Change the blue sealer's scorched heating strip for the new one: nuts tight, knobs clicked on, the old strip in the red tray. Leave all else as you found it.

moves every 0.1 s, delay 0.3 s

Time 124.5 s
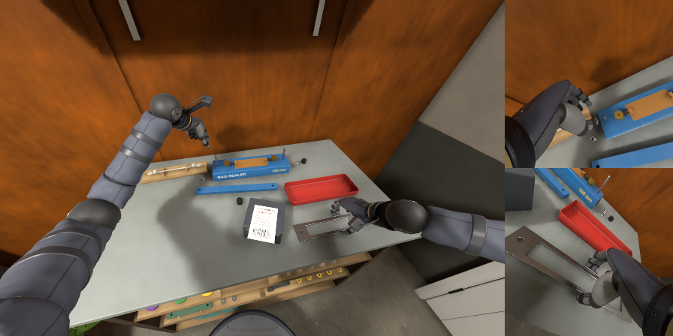C543 R573631324501600499479501598056t516510624i524581625m506581625r490542556l478542551e633554248 L454591385529596504519499402015t515474624i515432626m506456574r490460566l478461560e405587302 E500543

Rt500492500i500508500m500508500r500500503l500498504
Rt500494500m500507500r500499504l500499503
Rt500497500r500498507l501498505
Rl500500503
R500498500t500501500r500501503l500500503
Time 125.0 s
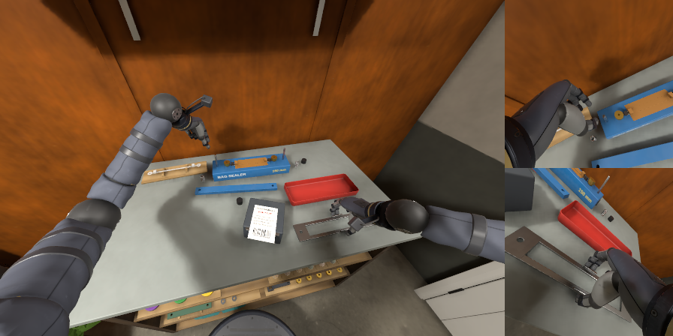C543 R573631324501600499479501598068t516504625i524587625m506587626r490542558l478540553e633554248 L454591385529596504519499402015t515474624i515432626m506456574r490460566l478461560e405587302 E500543

R500490500r500500502l500500502
R500482500r500500502
R500480499l501500501
R500483499l501500501
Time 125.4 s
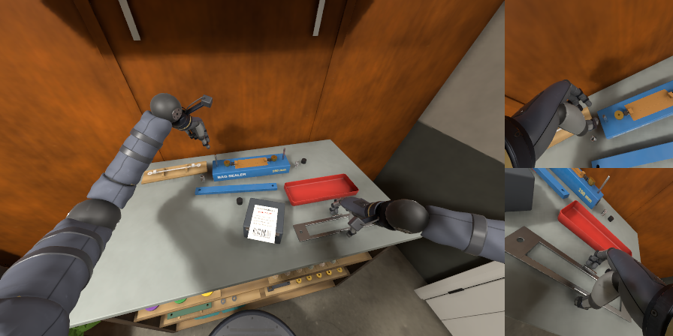C543 R574630324501600499479501598072t515503624i524589625m506590625r490541564l478540557e633554247 L454591385529596504519499402015t515474624i515432626m506456574r490460566l478461560e405587302 E500543

R500491500
Rl500499501
hold
hold
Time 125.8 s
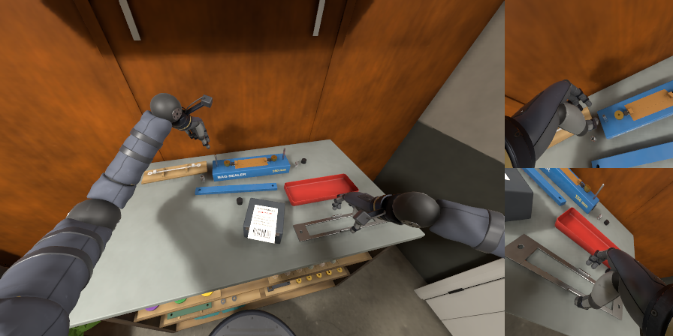C543 R574623324501600499479501598071t515503624i524589625m506590625r490541566l479540559e634553245 L454591385529596504519499402015t515474624i515432626m506456574r490460566l478461560e405587302 E500543

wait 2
Ri499501500m500499500
Rt499497500i497505500m499487497
Rt500491500i495511500m498466482
Rt500487499i493513499m499461463
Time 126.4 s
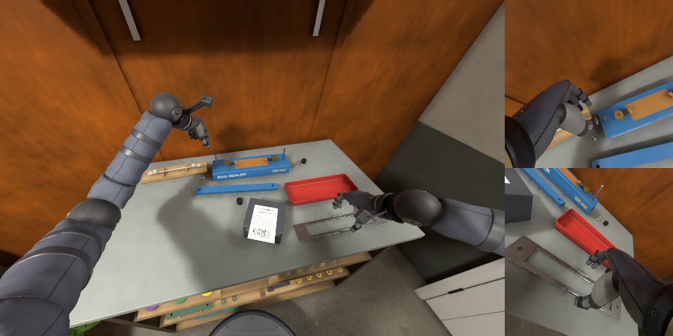C543 R574623324501600499479501598071t515503624i524590625m506590625r490541566l478539559e634553245 L454591385529596504519499402015t515474624i515432626m506456574r490460566l478461560e405587302 E500543

Rt500488498i494510498m501471460
Rm501488473
hold
Rt500499500m500499494
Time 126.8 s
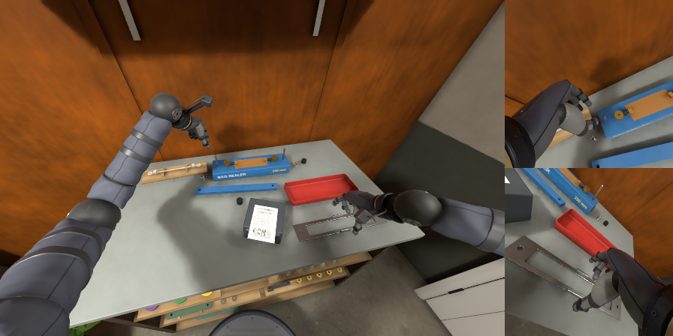C543 R574623324501600499479501598070t515491624i517605624m505547589r490541566l478539559e634553245 L454591385529596504519499402015t515474624i515432626m506456574r490460566l478461560e405587302 E500543

Rm500500495
hold
hold
R493495508500500501500t500508501i500492501 L503499500
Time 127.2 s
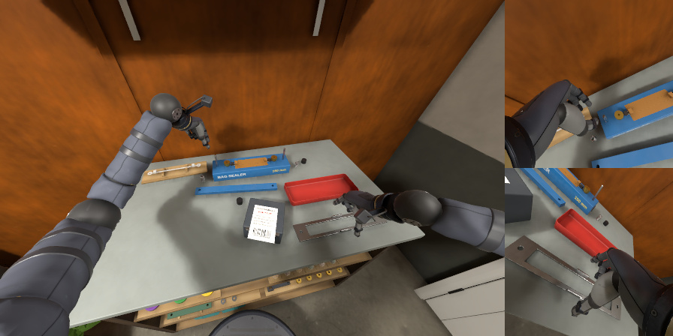C543 R574623324501600499479501598071t515487623i515604624m506543576r490541566l478539559e634553245 L454591385529596504519499402015t515474624i515432626m506456574r490460566l478461560e405587302 E500543

R485490517500501502500t500512501i500488501 L507500501
R477488527499501503500t500513501i500489500e491488537 L511503502
R471487534499501504500t500513500e486486546 L513506503
R468487538499501504500t500513500i500492499e482486549 L515508503
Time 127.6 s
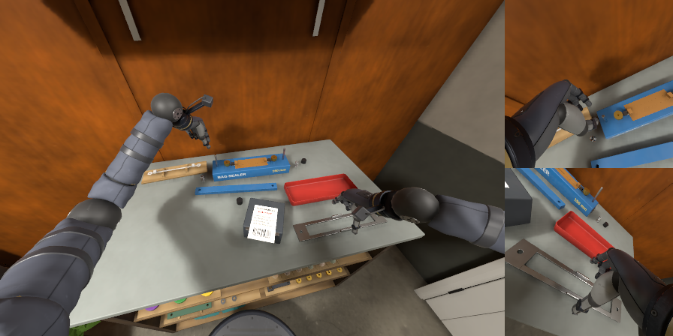C543 R570621327500600499480501598059t515495624i515595627m506543574r490541566l478539559e633552250 L455591385529596504519499402015t515474624i515432626m506456574r490460566l478461560e406587303 E500543

R467488538499502505500t500513500i500488500e479488546 L517510503
R467489537499502505500t500512500i500488500e477491543 L518511503
R468489537500501505500t500510500i500488500e475493539 L519513502
R467489538500501505500t500509500i500489500e474494537 L518512503
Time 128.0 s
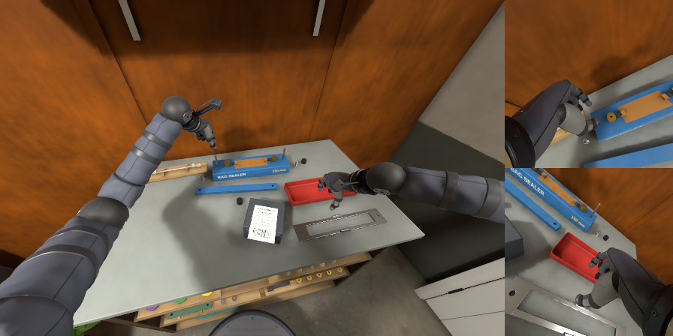C543 R557616343493600497482501598037t515511624i515583625m506543574r490541566l478539559e626547270 L462594386529596504519499402015t515474624i515432626m506456574r490460566l478461560e410588304 E500543

R467490538500501505500t500508500i500495500e471496536 L518514502
R467491538499502505500t500502500i500496500 L516513503
R467492538500502505500i499499500 L516515502
R467493538500501505500t501506498i501491498 L514514502
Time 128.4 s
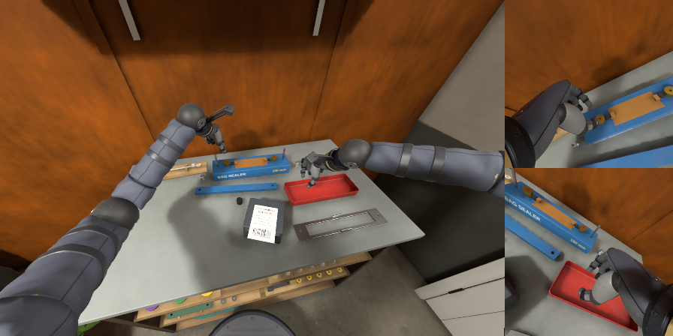C543 R543611359486599496483501599019t515523624i515570626m506543574r490541566l478539559e614544287 L470600387528596504519499402015t515474624i515432626m506456574r490460566l478461560e415590305 E500543

R467494538500501505500t500502500i500498500 L512513502
R467495539500502504500t501508498i501492498m500500499l500500499 L509512502
R467498538500502504500t500499501i499503501m500500501l501500500e460505525 L507511501
R470502534500501504500e462506521 L505510500
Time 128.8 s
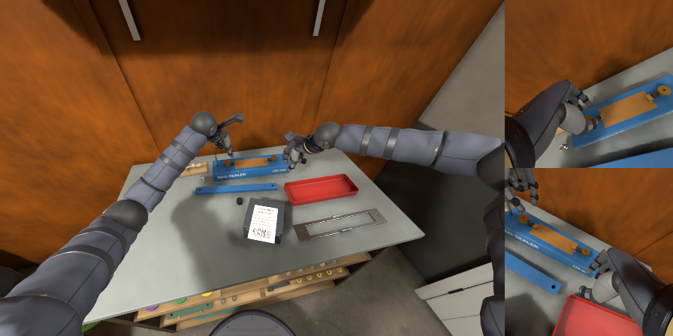C543 R528608376478598495485501599012t515527624i516565625m506543574r490541566l478539559e600545300 L476606388529596504519499402015t515474624i515432626m506456574r490460566l478461560e420592305 E500543

R475505529500501504500i499504501l500500501 L503509500
R484508519 L502506500
R493510509501501501500t500499500 L501504500
R498508503 L500502500
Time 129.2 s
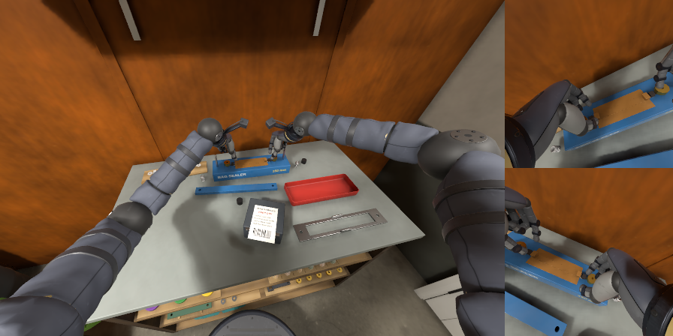C543 R515608391473596494487502599014t515526624i515568626m506543575r490541566l479539559e584548310 L479610389529596504519499402015t515474624i515432626m506456574r490460566l478461560e421594304 E500543

R500504501
hold
R500500500 L500500500
R500500500
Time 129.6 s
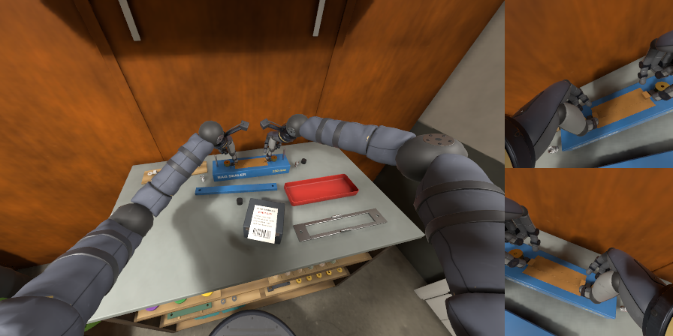C543 R513612394472596495488501599015t515526624i515568626m506543575r490541566l478539560e581551311 L479612389528596504519499402015t515474624i515432626m506456574r490460566l478461560e421595304 E500543

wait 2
R500509500 L500509499
R500517500 L500517500
R500519500 L500518500
R500513500 L500513500
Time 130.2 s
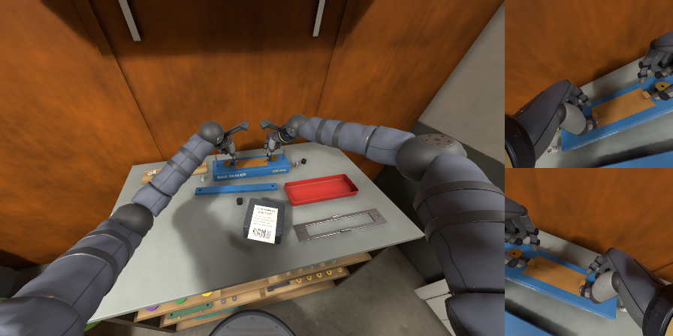C543 R513612394472596496488501599015t515526624i515568626m506543575r490541566l478539560e580552311 L479612389529596504519499402015t515474624i515432626m506456574r490460566l478461560e421595303 E500543

R500507499 L500507499
hold
L500500500
Rt500504500i500496500 Lt500496500i500505500
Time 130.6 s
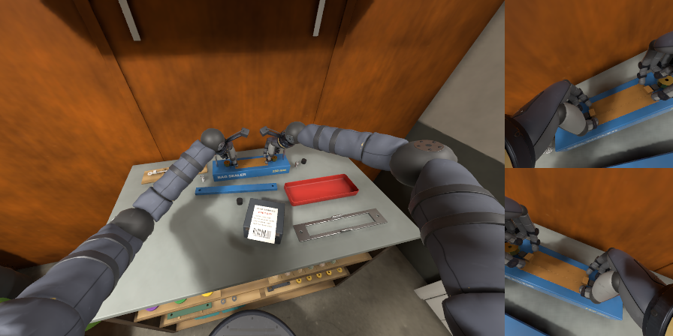C543 R513619394472596496488501599015t515526624i515567625m506543575r490541566l478539560e580555311 L479619389529596504519499402015t515474624i515432626m506456574r490460566l478461560e421598302 E500543

Rt500505500i500495500 Lt500495500i500506500
Rt500505500i500494500 Li500506499
Rt500504500i500494500 Lt500496500i501507499
Rt500504500i501494500 Lt500497500i501505500
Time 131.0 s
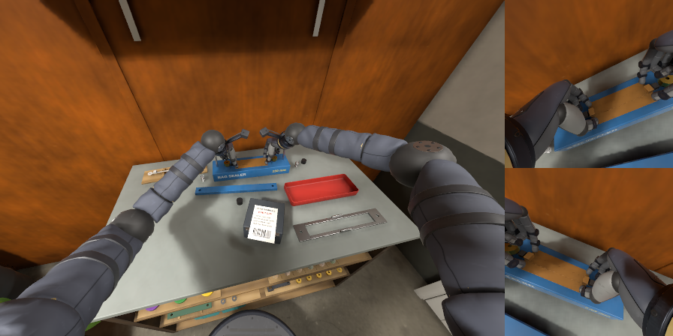C543 R513619394472596496488501599012t515528624i515567626m506543575r490541566l478539560e580555311 L479619389529596504519499402012t515473624i515434626m506456574r490460566l478461560e421598302 E500543

Rt500499500i501493500 Lt500497500
Rt500499500i501493500 Li500503499
Rt500507498i500493497m500500499l501500499 Lt501491497i501509496m500500497r500500498l500500498
Rt501515496i502489495m500500497r500500497l501500497 Lt501485495i502515494r500500497l501500497
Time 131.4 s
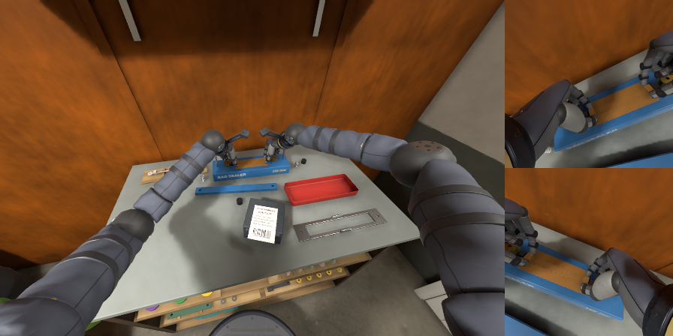C543 R513619394472596496488501599005t515531625i516560626m506543575r490541566l478539560e580555311 L479619389529596504519499402005t515469624i516440626m506456574r490460566l478461560e422598302 E500543

Rt502520494i503484493 Lt502484494m500500497r500500497
R501500500m500500497r500500497l501500497 L500499500t502484495i503515495m500500497r500500497l501499497
R500495500m500500497r500500497l501501497 L500494500i503515494m500500497r500500497
R500489500t501515495i502486494m500500497 L500488500m500500497r500500497l500500498
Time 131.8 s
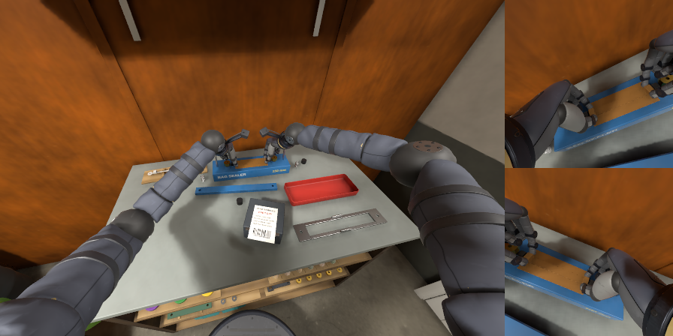C543 R513619394472596496488501599004t515532624i516558625m506543573r490541564l479539558e580555311 L479619389529596504519499402003t515467624i516442625m506456572r490460564l479461557e422598302 E500543

R500484500500500501500t501509497i501491497m500500497r500500497l500500498 L500485500m500500497r500500497l500500498
R500485500t500508498i500492498m500500497l500500498 L500486500e497493504
R500491500i501492498m500500497r500501497 L500491500t501484495m500500497r500499497l500499498
Rt501508498m500500497 L500497500
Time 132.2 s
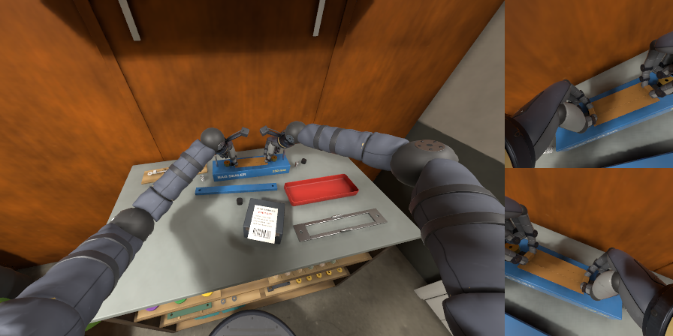C543 R513616394472596496488501599003t515533624i516559625m506544569r490541561l479540555e581553311 L479616389528596504519499402003t516467624i517442625m506456568r490460560l479460555e422596303 E500543

Rm500500497l500501499 Lm500500497l500499498
Lm500499498r499499499
R499498499m500501499r499501499l500501499e498495501 L499498499
R495492494 L495492494
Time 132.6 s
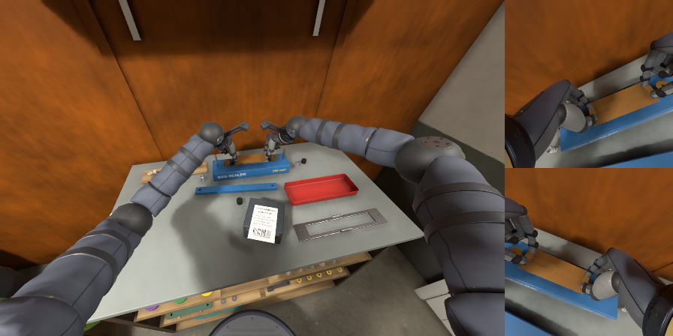C543 R513612394471596495488501599004t515532624i516559626m506544565r490541558l479540553e581552311 L479612389529596504519499402003t516467624i517442625m506456565r490459557l479459552e421594304 E500543

R489486487 L490486488m500500499r500498499l500499500
R483486479500501499500 L483486480500501499500
R479489474 L478490475500502499500
R476494471500501500500 L476495473
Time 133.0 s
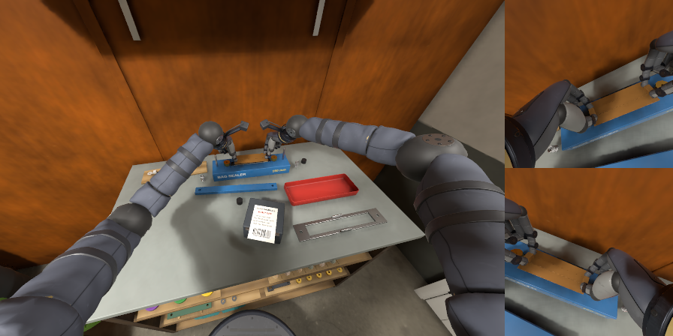C543 R511610392471596495488501599005t515532624i516559626m506545564r490542557l478541552e581549310 L477610387528596504519499402004t516467624i517442625m506455563r490459557l478459551e418594303 E500543

R476499471500502500500t501510497i501490496m500500499l500501500 L476499473500502500500
R476501471i501491497r500501499e494490501 L476501473
R476502470t501509498i501492498e492492502 L476503472
R476503470500501499500 L476504472500501500500
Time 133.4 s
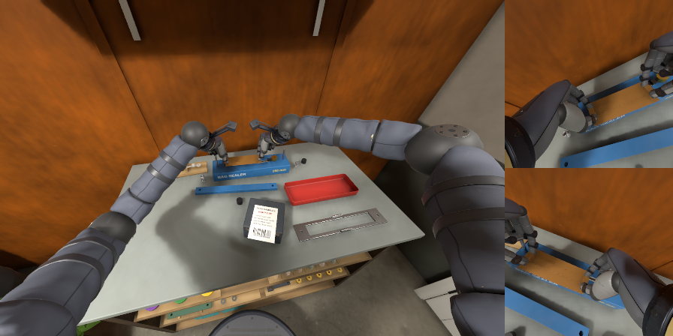C543 R502607381471596496490501599005t515532624i516559626m506545564r490542557l478541552e582544310 L468607377529595504517499401003t516467624i517441625m506455562r490457556l478458551e407598296 E500543

R477505471499502499500t501508498i501492497 L476505473500502499500
R477507472 L476507473
R477509471500501500500 L476509473499502500500e472499471
R477510471500501500500 L477510473e472497470
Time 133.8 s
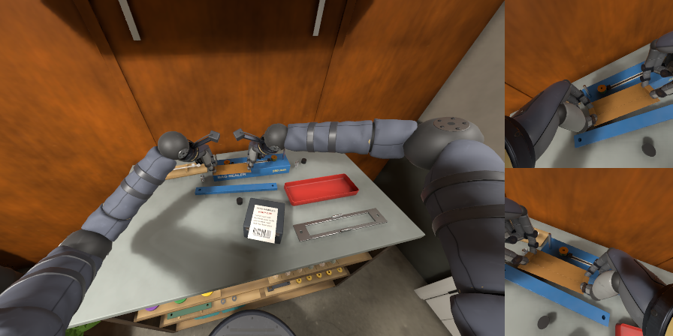C543 R492608369472596497492501600005t515532625i516559626m506545563r490543556l478542551e578542311 L458608365529595504515500401003t516467624i517441625m506455562r490457556l478458551e395601286 E500543

R477511472500501500500 L477511474500501500500
R477513473500501500500 L477514474500501500500
R478515474500501500500e478508505 L478516475499502500500
R480519475500501500500e479509504 L480519477
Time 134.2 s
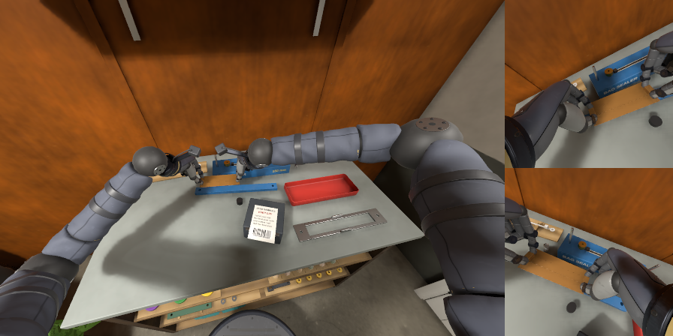C543 R481612357472596497493501600005t515532625i516559625m506545563r490543556l478542551e571544314 L447612353530595503513499401003t516467624i517441625m506455562r490457556l478458551e383600272 E500543

R482523476 L481522479500501499500
R486526482499501500500 L486527483
R490527489 L490528489500501500500
R496524494 L496523495
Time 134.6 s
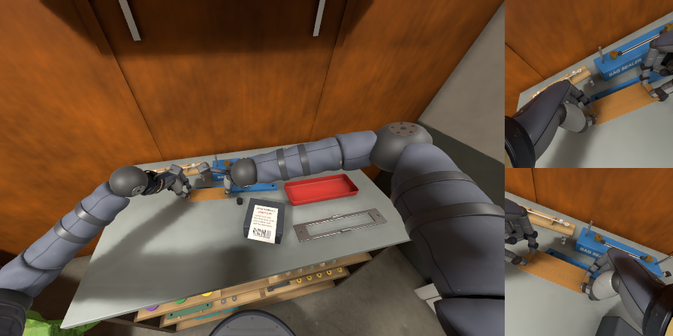C543 R472618345472596498495501600005t515532625i516559625m506545563r490543556l478542551e563548316 L438619343530595502511499401004t516467624i517442625m506455562r490457556l478458551e374598257 E500543

R499516498t501506498i501494498 L499516499t502488496i501511496
R500508500t500502499i500498499 L500508500t500496499i500504499
Rt500499500i500501500e498498500 Lt500501500i500499500
Rt500498500i500502500 L500500499t500502500i500498500
